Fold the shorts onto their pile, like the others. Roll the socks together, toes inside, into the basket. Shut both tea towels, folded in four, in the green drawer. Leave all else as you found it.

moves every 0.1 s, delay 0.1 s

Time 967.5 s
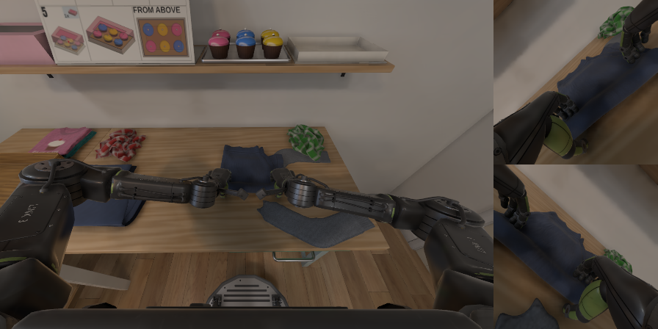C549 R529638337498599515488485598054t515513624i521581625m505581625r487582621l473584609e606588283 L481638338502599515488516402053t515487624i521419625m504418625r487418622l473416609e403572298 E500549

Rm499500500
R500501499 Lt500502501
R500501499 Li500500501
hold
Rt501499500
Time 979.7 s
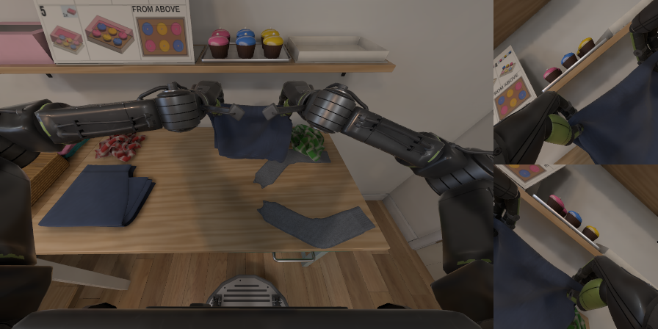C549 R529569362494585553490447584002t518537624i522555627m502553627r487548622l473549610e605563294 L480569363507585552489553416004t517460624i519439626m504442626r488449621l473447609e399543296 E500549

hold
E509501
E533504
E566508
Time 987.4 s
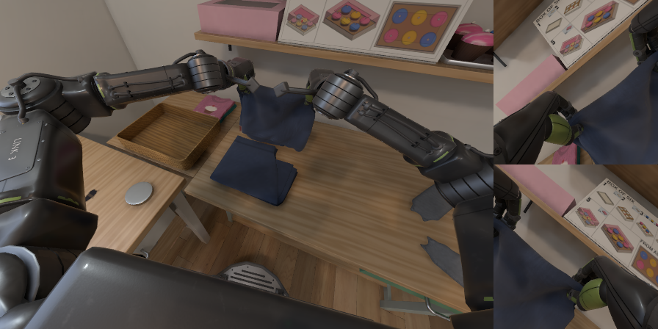C552 R548570366511586550519449584002t518537624i522555627m502553627r487548622l473549610e602562284 L502570383523586545461551423004t517460624i519439626m504442626r488449621l473447609e410544314 E513552

R493500508500503500500 L494499513500502500500
R493500508500503500500 L494500513500503500500
R493500508500503500500 L495500513500503500500
R493499508500502500500 L495499512500502500500
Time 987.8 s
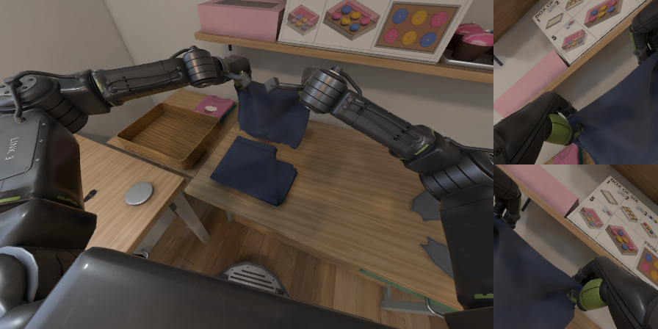C552 R545570370513586549522449583002t518537624i522555627m502553627r487548622l473549610e597562288 L500571389524586544458550424004t517460624i519439626m504442626r488449621l473447609e409543314 E513552

R493499508500502500500 L495499512500502500500
R494500508500502500500e488496507 L495499511500502500500
R496500504500502500500 L497499507500502500500
hold
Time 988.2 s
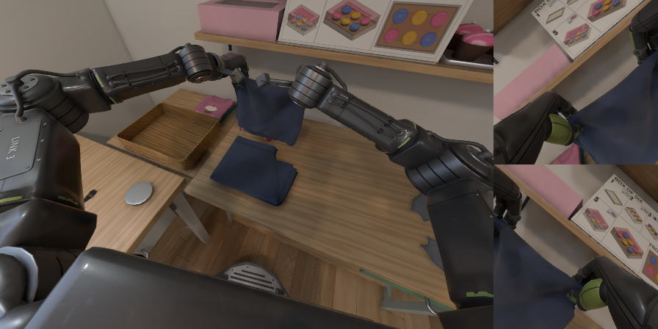C552 R542571375515587548525450583002t518537624i522555627m502553627r487548622l473549610e592561291 L497571395526587543456550426004t517460624i519439626m504442626r488449621l473447609e410543314 E513552

hold
hold
hold
L501498498
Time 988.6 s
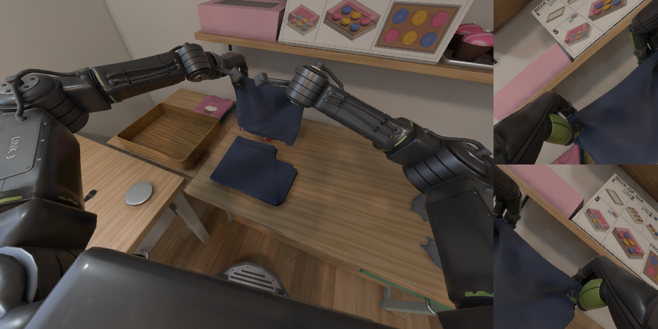C552 R541571375515586548526450583002t518537624i522555627m502553627r487548622l473549610e591561291 L497571396526587543455550426004t517460624i519439626m504442626r488449621l473447609e410543314 E513552

R502498498 L501498497
hold
L501498498
hold
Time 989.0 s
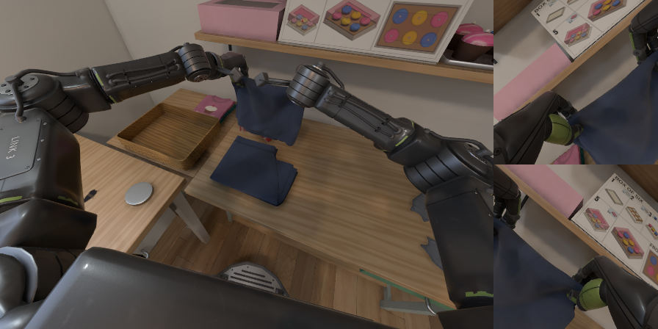C552 R542571375515586548526450583002t518537624i522555627m502553627r487548622l473549610e591561291 L497571395526587542455550426004t517460624i519439626m504442626r488449621l473447609e410543314 E513552

hold
hold
hold
hold
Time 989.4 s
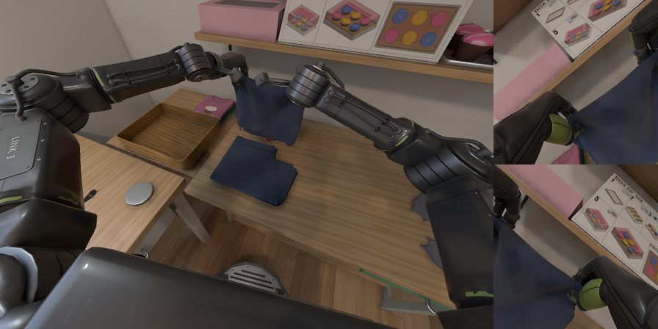C552 R542571375515586548526450583002t518537624i522555627m502553627r487548622l473549610e591561291 L497571395526587543455550426004t517460624i519439626m504442626r488449621l473447609e410543314 E513552

hold
hold
hold
hold
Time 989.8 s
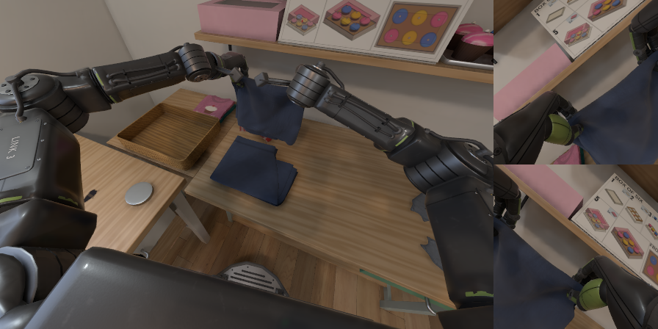C552 R542571375515586548526450583002t518537624i522555627m502553627r487548622l473549610e591561291 L497571395526587543455550426004t517460624i519439626m504442626r488449621l473447609e410543314 E513552

hold
hold
hold
hold
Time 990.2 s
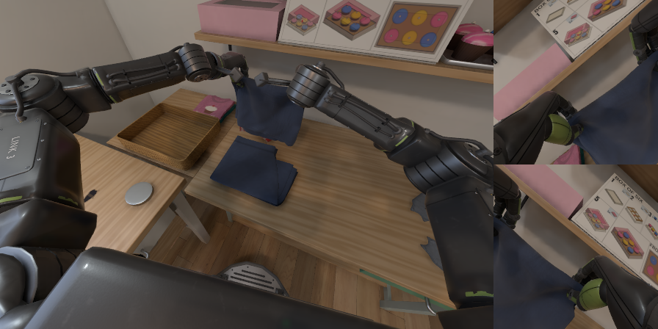C552 R542571375515586548526450583002t518537624i522555627m502553627r487548622l473549610e591561291 L497571395526587543455550426004t517460624i519439626m504442626r488449621l473447609e410543314 E513552

hold
hold
hold
R501499498 L501499498
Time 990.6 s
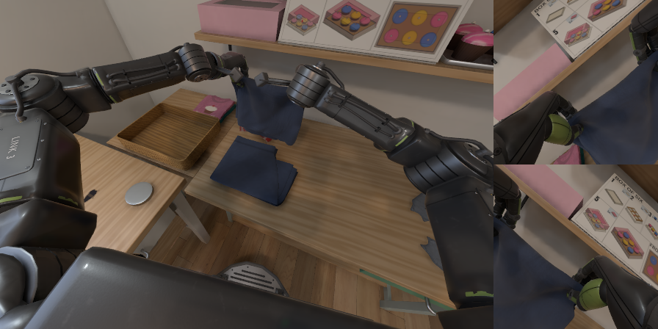C552 R542571375515586548526450583002t518537624i522555627m502553627r487548622l473549610e591561291 L497571395526587543455550426004t517460624i519439626m504442626r488449621l473447609e410543314 E513552

R502503497 L502503497
R502508496 L503507495
R503510495 L503509494
R503510495 L503509495
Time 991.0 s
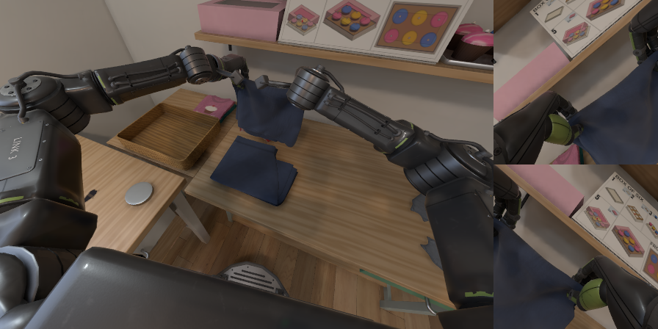C552 R542573374515586548526450583002t518537624i522555627m502553627r487548622l473549610e592563290 L498573395526587543455550426004t517460624i519439626m504442626r488449621l473447609e410545314 E513552

R503510495500500501500 L503509495
R502509494 L503509494
R500507493 L500508493
R498506491 L498505491
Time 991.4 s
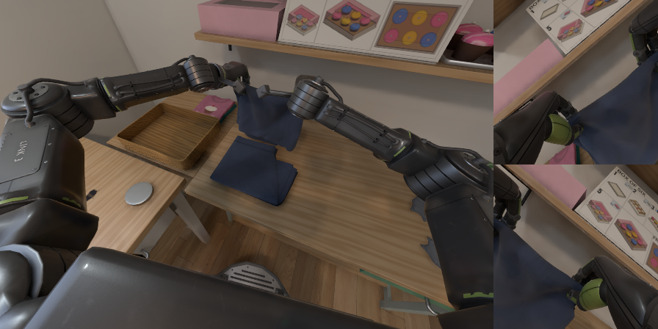C552 R543578373515587548526450583002t518537624i522555627m502553627r487548622l473549610e594565289 L499578393526587543455550426004t517460624i519439626m504442626r488449621l473447609e410547314 E513552

R497505490 L497505490
R497505490 L497505490
R498505491 L497504491
R498505491 L497504491e497500498
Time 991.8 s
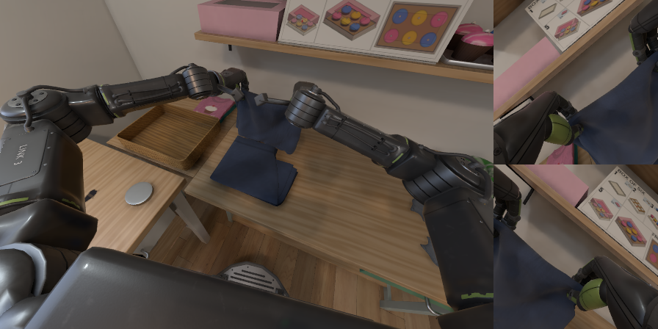C552 R542581369515587548526450583002t518537625i522555627m502553627r487548622l473549610e594567288 L498581390526587543455550426004t517460624i519439626m504442626r488449621l473447609e407549313 E513552

R498505491e500500500 L497505491
R497505491 L497505490
R497504491 L497505490
R497506490 L497507490
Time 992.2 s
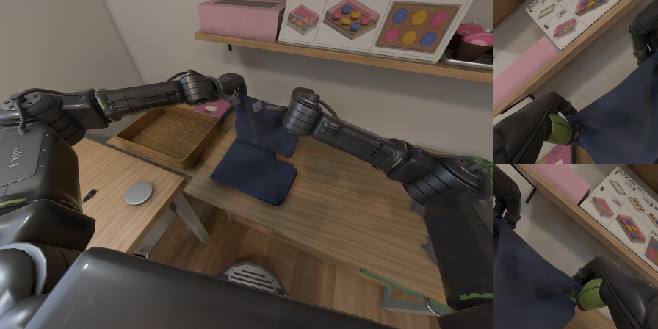C552 R540583366515587548526450583002t518537624i522555627m502553627r487548622l473549610e594568288 L496583387526587543455550426004t517460624i519439626m504442626r488449621l473447609e405550311 E513552

R497507490 L497506491
R497507491 L498506491
R497507491 L497506491
R497507490 L497506491
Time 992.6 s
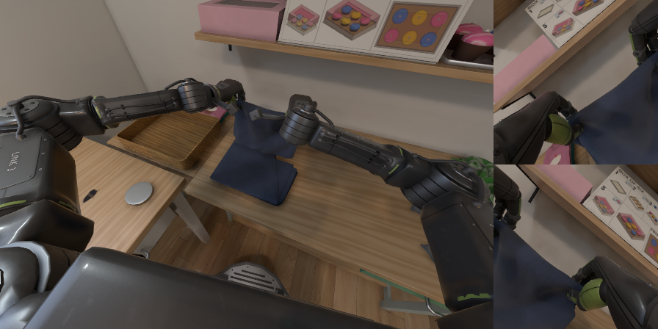C552 R539587363515587548526450583002t518537624i522555627m502553627r487548622l473549610e595570287 L495587383526587543455550426004t517460624i519439626m504442626r488449621l473447609e402552310 E513552

R498507490 L497506491
R498506491 L497507490
R497506491 L497507490
R497506491 L498506491
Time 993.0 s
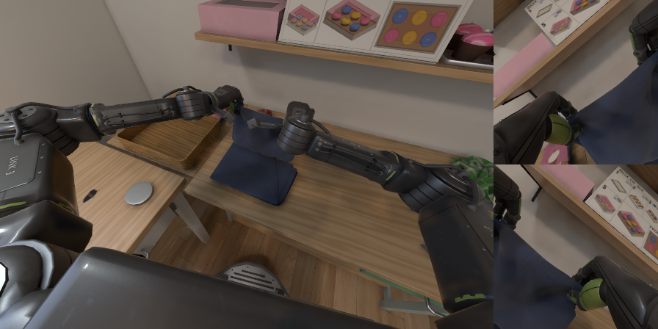C552 R537590359515587548526450583002t518537624i522555627m502553627r487548622l473549610e594573287 L493590380526587543455550426004t517460624i519439626m504442626r488449621l473447609e400555308 E513552

R497507491 L498506491
R497507491 L497506491
R497507491 L497507491
R498506491501500500500 L497506491501500500500
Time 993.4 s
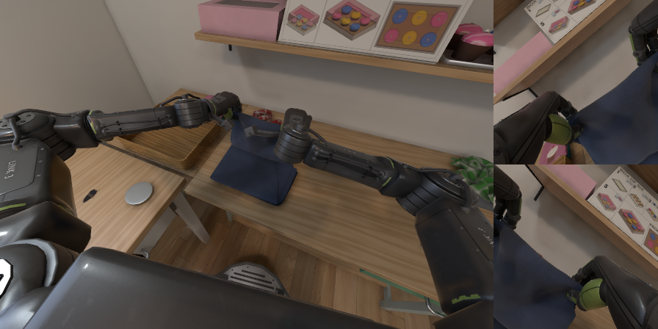C552 R535593356515587548526450583002t518537624i522555627m502553627r487548622l473549610e594575286 L491593376526587542455550426004t517460624i519439626m504442626r488449621l473447609e398557306 E513552

R498506490 L498506490
R498507490e500502499 L497506491
R497507491 L497506491
R497506492 L498507491
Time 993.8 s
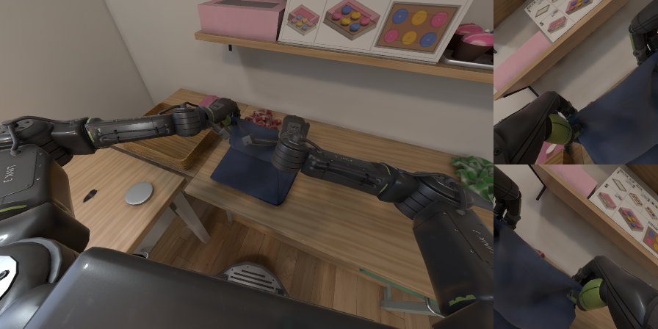C552 R534597352515586548526450582002t518537624i522555627m502553627r487548622l473549610e594578286 L490597373526586543455551426004t517460624i519439626m504442626r488449621l473447609e395559304 E513552

R497507491500500499500 L498507491
R498506491501500499500 L497506491501500500500
R497506491 L497506491
R497506491 L498506491
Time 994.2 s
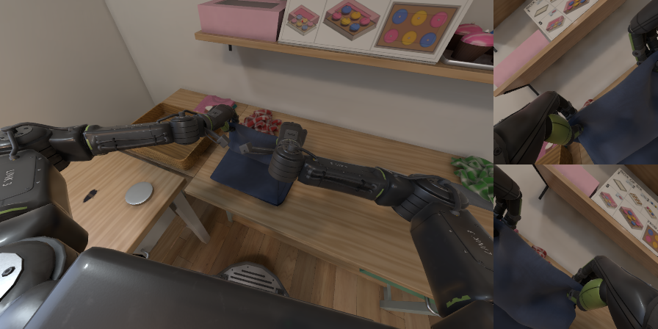C552 R533600349515586549526449582002t518537624i522555627m502553627r487548622l473549610e593579285 L489600370526586544455551427004t517460624i519439626m504442626r488449621l473447609e394561302 E513552

R499503494 L499503494
hold
R501499499
hold
hold
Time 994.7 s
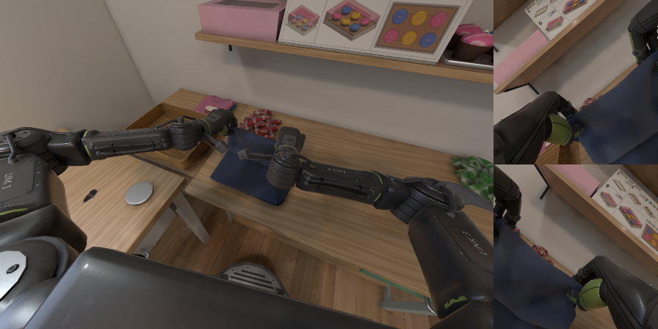C552 R532602347515586549526449582002t518537624i522555627m502553627r487548622l473549610e593581285 L488602368526586544455551427004t517460624i519439626m504442626r488449621l473447609e393562301 E513552

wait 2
R499502495 L499502496500500499500
R498505492501500500500 L498505492
R497507491 L497506491
R497506491 L498506491501500500500
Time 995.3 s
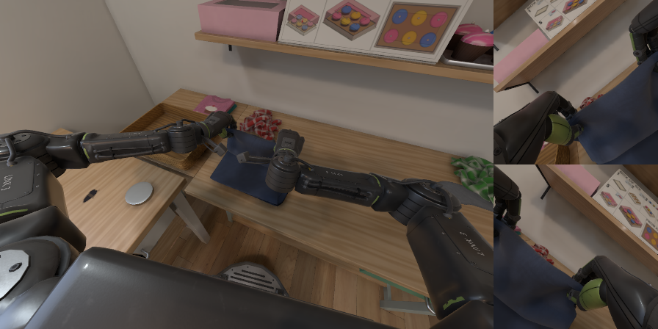C552 R531604345515586549526448582002t518537624i522555627m502553627r487548622l473549610e592582285 L487604366527586544455551427004t517460624i519439626m504442626r488449621l473447609e392563300 E513552

R498506491 L498506491
R498506492 L497506491
R498507492501500500500 L497506492e498501497
R497507491 L498506492e499501498
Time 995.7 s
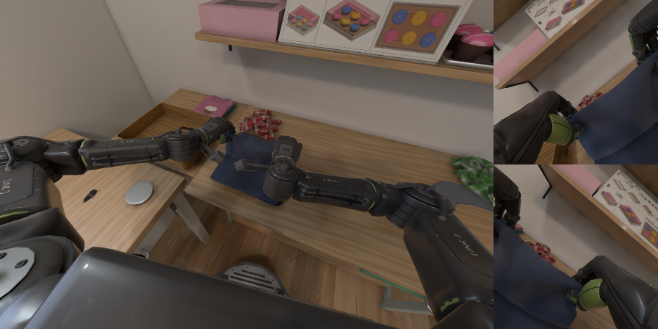C552 R530607342515585550526448582002t518537624i522555627m502553627r487548622l473549610e592584284 L485607363527585544455552427004t517460624i519439626m504442626r488449621l473447609e391565298 E513552

R498506491 L498506491501500499500e497503496
R498506491e498502500 L497507491
R497507491 L497506491
R497506492501500500500 L498505491
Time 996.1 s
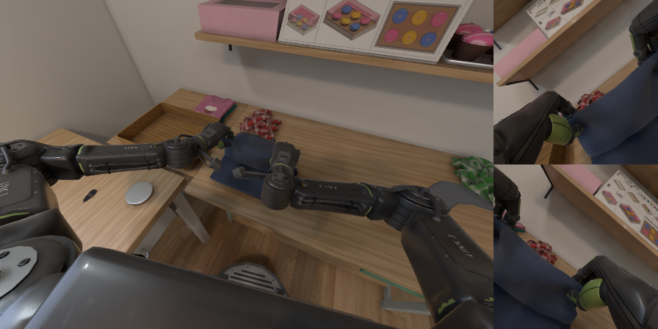C552 R528610339515585550525447581002t518537624i522555627m502553627r487548622l473549610e591586283 L484610360528585545456553428004t517460624i519439626m504442626r488449621l473447609e389566296 E513552

R498507491 L498506491
R498506491 L497506492
R497506491501500500500 L497507491501499500500
R497507491 L497507491
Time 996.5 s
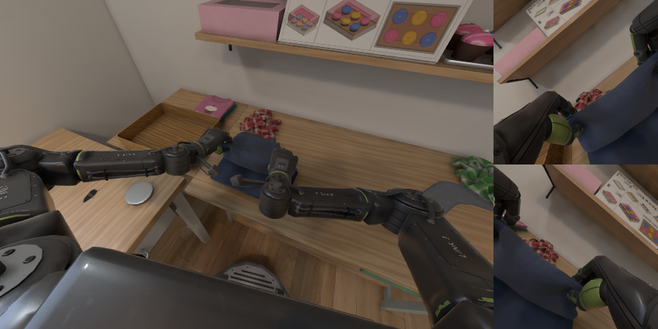C552 R527613336515585551525447581002t518537624i522555627m502553627r487548622l473549610e590589283 L483613356528585545456553428004t517460624i519439626m504442626r488449621l473447609e388567294 E513552

R497508491 L497508491501500499500
R497508491501500500500 L497507491
R497508490 L497507490
R497508490501500500500 L497507490501500500500
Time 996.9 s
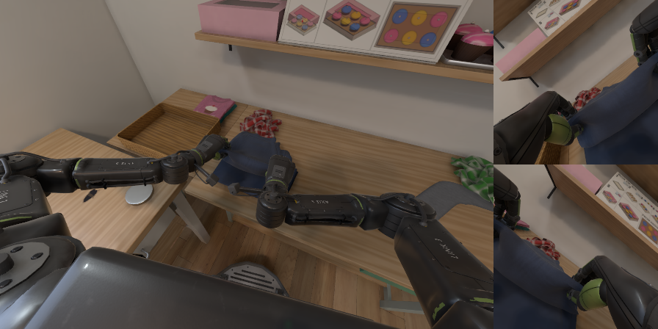C552 R525618332516584552525446580002t518537624i522555627m502553627r487548622l473549610e588592281 L481618352529584546457554428004t517460624i519439626m504442626r488449621l473447609e386569291 E513552

R497507491501500499500 L497508491
R497507491501500499500e496503500 L497507491501500499500
R497507491e496503500 L497507491
R497507491501500500500e497504499 L497507491
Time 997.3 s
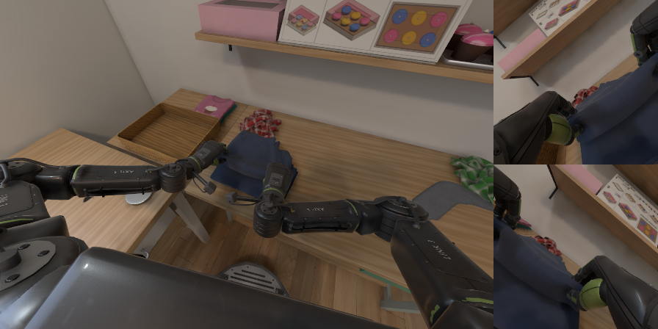C552 R524621329516583553525444579002t518537624i522555627m502553627r487548622l473549610e586594281 L479621349530583547457556429004t517460624i519439626m504442626r488448621l473447609e385571288 E513552

R498508491501500500500 L498507492501500500500
R498506492 L498506492
R498506492501500500500 L498506492501500499500
R498506492 L498506492
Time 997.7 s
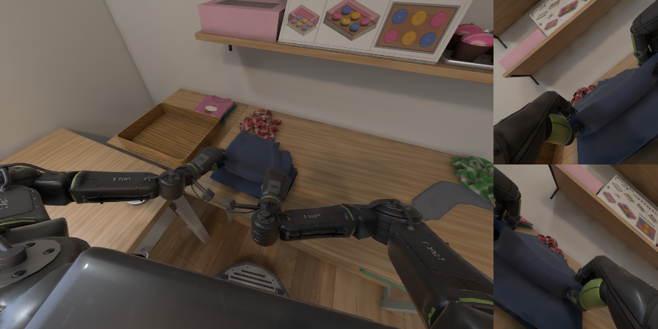C552 R522624326516583554525444579002t518537624i522555627m502553627r487548622l473549610e585596280 L478624346530583548457557429004t517460624i519439626m504442626r488448621l473447609e384572287 E513552

R498506492501500500500 L498506493
R498505493e497509494 L498505493501499500500
R499503495 L499503495
hold
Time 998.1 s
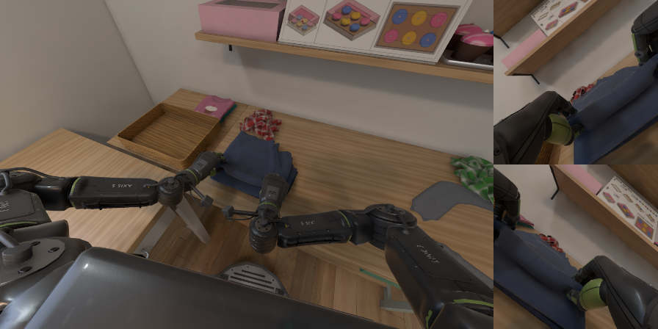C552 R521627323516582555525443578002t518537625i522555627m502553627r487548622l473549610e584599278 L477627344530582549458558430004t517460624i519439626m504442626r488448621l473447609e384573285 E513552

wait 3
L500499499
L500499500
hold
hold
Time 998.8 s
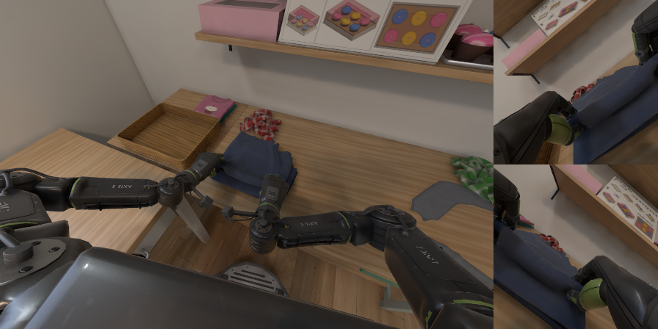C552 R521627323516582555524443578002t518537625i522555627m502553627r487548622l473549610e584600278 L477627344530582549458558430004t517460624i519439626m504442626r488448621l473447609e383574285 E513552

L501499499
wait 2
R500499496 L500499496
R500499494e498507495 L500499494
R499499493e498510492 L500499492
R500499492500501499500e498509493 L500498492500501501500
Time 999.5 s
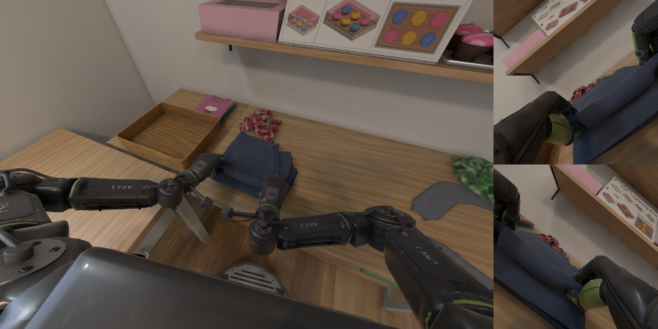C552 R521627322516582555524443578002t518537625i522555627m502553627r487548622l473549610e584601277 L477627343530582549458558430004t517460624i519439626m504442626r488448621l473447609e383574285 E513552

R500499492e497508493 L500498492
R500499493e498508493 L500499492
R500499493e499508493 L500499492
R500499493e499508493 L500499493
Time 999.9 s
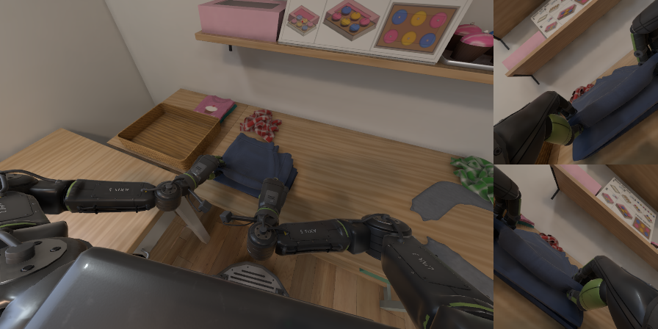C552 R521627320517582555525443578002t518537625i522555627m502553627r487548622l473549610e583605274 L477627340530582549457557430004t517460624i519439626m504442626r488448621l473447609e383573284 E513552

hold
hold
hold
hold
hold
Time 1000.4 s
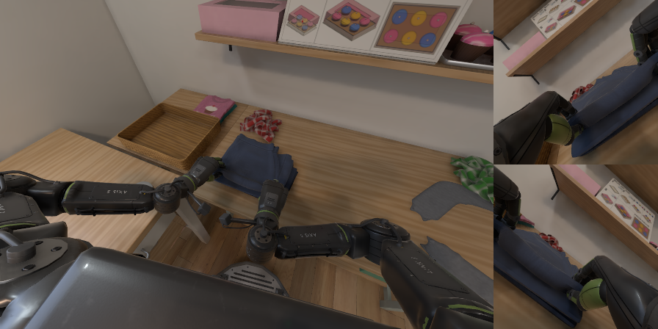C552 R520627318517582555525443578002t518537625i522555627m502553627r487548622l473549610e583607272 L476627339530582549457557430004t517460624i519439626m504442626r488448621l473447609e382573283 E513552

R501498498t501530486i497480492m502491495r500502500l499502500 L501498498t502474487i501519493m500508496r500500499l499498500
Rt499510495i498498498m501505498r500511501l498509501e499505495 Lt500494496i502505497m500496498r500491501l498489501
R501498498499500500500t498485500i499515500m501517500r499529502l497525501 L500498498t498518501i501488499m500485500r500480501l498477501
Rt498476501i500522499m501520500r499527499l501524500e499507492 L500498498499500501500t498526501i500484499m501481500r500477500l500476500
R501498499t498475500i500522498m502515499r501518498l501518499 Lt499527501i500481500m500484500
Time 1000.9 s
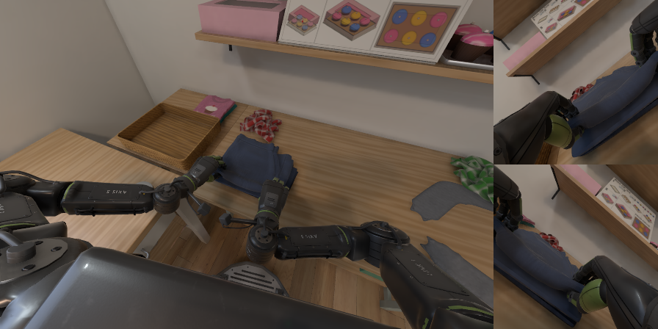C552 R521627318517582554524443579028t516525625i521569627m503569626r486573624l470571611e582609270 L476627339529582548457557430030t515474624i521429625m504428626r488430622l471426611e382573283 E513552

R501498499500500501500t499487500i500512499m501511499l501510499e499507493 L501497499t500514500i500491500m500492500r500491500l502492499
Rt500497499i500503499l501506499e498507492 Lr500496500l501497499
R501498499499500500500r500501500 L500499499t500502500i500501500
Rt500502500e498505494 L500498499499500500500
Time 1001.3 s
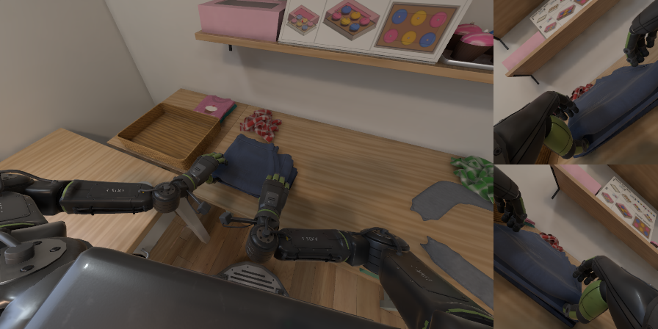C552 R520626318517583554525444579051t515513624i521580625m504579625r488579622l472581609e582611268 L476626339529583548457556430052t515487624i521420625m504420626r488421622l473418609e382572283 E513552

Lt500498500
R500499498500500501500e497507492 L501497498
R500498498499500501500e497507492 L501498498500500501500
R501498498e497506493 L500498498
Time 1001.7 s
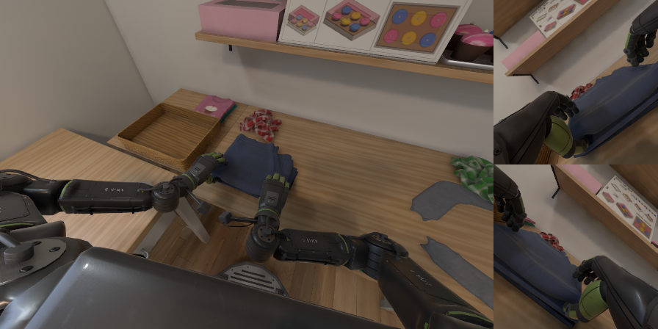C552 R520626318516584552525445580050t515515624i521579625m504579625r487580622l472581609e581614264 L476626338529583547456555429050t515486624i521421625m504420626r488420621l473418609e382572283 E513552

Re498505494
hold
L501498499
hold
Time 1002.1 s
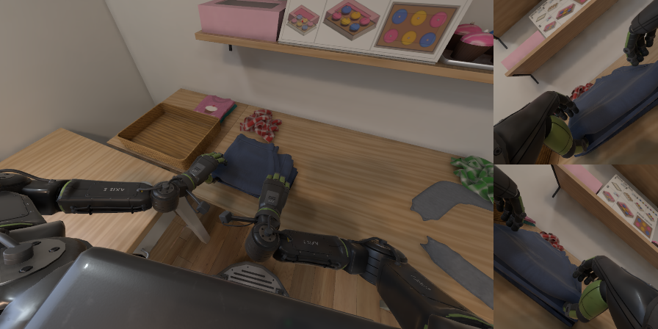C552 R520626318516584552525445580050t515515624i521579625m504579625r487580622l472581609e581615263 L476626338529584547456555429050t515486624i521421625m504420626r488420621l473418609e382572283 E513552

hold
hold
R500498499e502492510
Re504483520
Re504480524
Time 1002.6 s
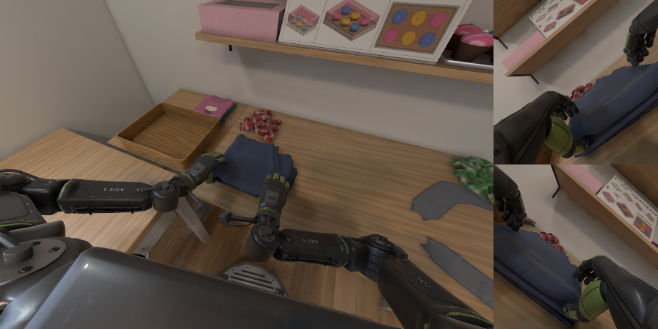C552 R520626318516584552525445580050t515515624i521579625m504579625r487580622l472581609e582612267 L476626338529583547456555429050t515486624i521421625m504420626r488420621l473418609e382572283 E513552

Re503479524
Re501480522
hold
hold
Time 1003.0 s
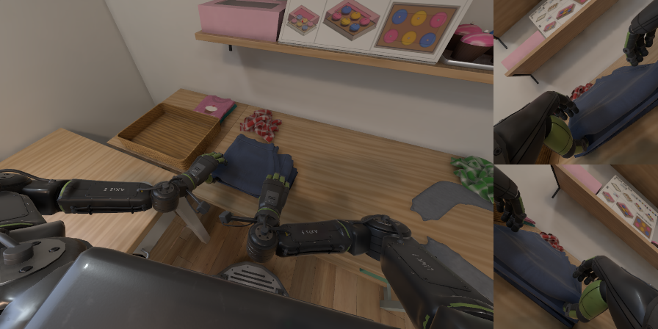C552 R520626318517584552525445580050t515515624i521579625m504579625r487580622l472581609e583605274 L476626338529584547456555429050t515486624i521421625m504420626r488420621l473418609e382572283 E513552

hold
hold
R499496495496500502500 L499496495496500502500
R496493490493500503500e494513489 L497493491492500504500
R495492488491500503500e490523480 L497492489492500505500
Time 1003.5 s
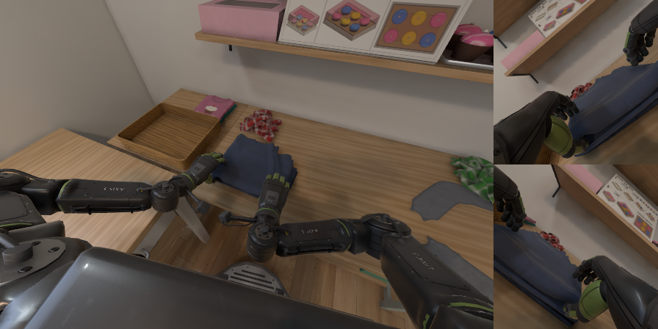C552 R520625316515586549526449582050t515515624i521579625m504579625r487580622l472581609e582606273 L475625337527586544455551427050t515486624i521421625m504420626r488420621l473418609e381569283 E513552

R498492488491499503500e489524477 L497491490492500506500
R507488493491498502500e498516481 L499488494490500507500
R516484497490497502500e506507487 L501485499488500507500
R520482500490496503500e512499494 L502484501487500508500
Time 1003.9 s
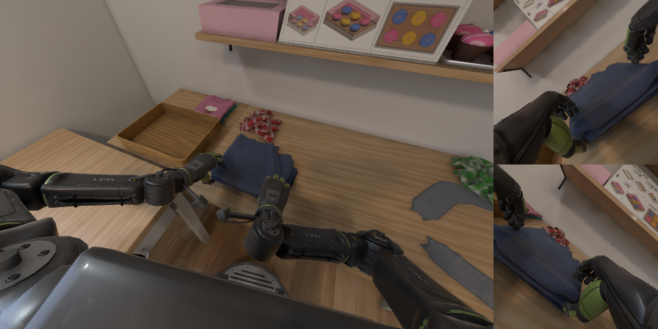C552 R520621313511592538526460588050t515515624i521579625m504579625r487580622l472581609e580613266 L474622334520592533452539421050t515486624i521421625m504420626r488420621l473418609e381566284 E513552

R520483500491495503500e514494500 L503485500487500508500
R521486500494496502500 L503488501491500505500
R522489501 L502491502495500503500
R522491501499498500500 L502492502496500502500
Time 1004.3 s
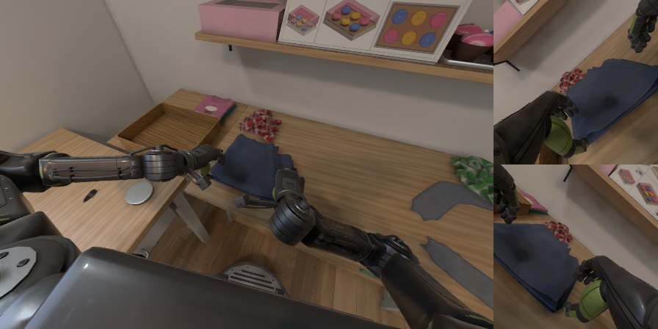C552 R527615312506596526522473594050t515515624i521579625m504579625r487580622l472581609e585612264 L474616334510598517449520416050t515486624i521421625m504420626r488420621l473418609e382561288 E513552

R523492501499498500500 L502493503497500502500
R523492502499498500500 L503493503497500502500
R523492502499498500500e525485495 L503492503497500502500
R523492502498498500500e526483495 L503492504497500502500
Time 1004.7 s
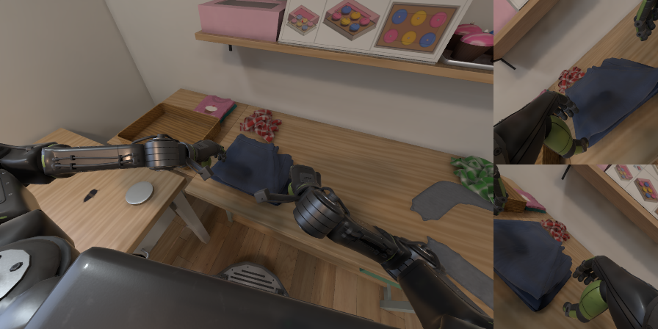C552 R537612314505597525519475595050t515515624i521579625m504579625r487580622l472581609e594609261 L475614336507599512448514416050t515486624i521421625m504420626r488420621l473418609e384560291 E513552

R523491502e523486492 L503492504
R523491502499499501500 L502493503498499502500
R523492502499498501500 L502493503497500502500
R523492502498498500500 L503492503497500502500
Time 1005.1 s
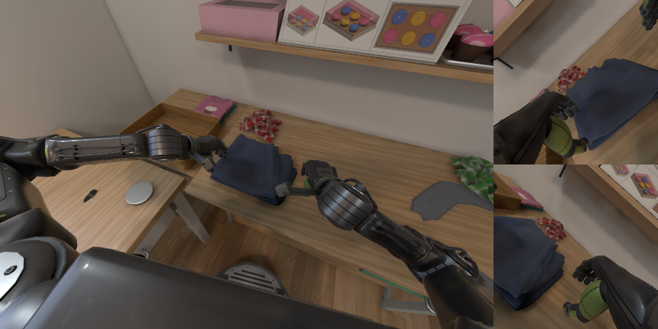C552 R548608315503597522516477596050t515515624i521579625m504579625r487580622l472581609e607601256 L476611338504600507448509415050t515486624i521421625m504420626r488420621l473418609e386559295 E513552

R521492501499498500500 L502493503497500502500
R513495501 L502495501
hold
R500499499500500500500
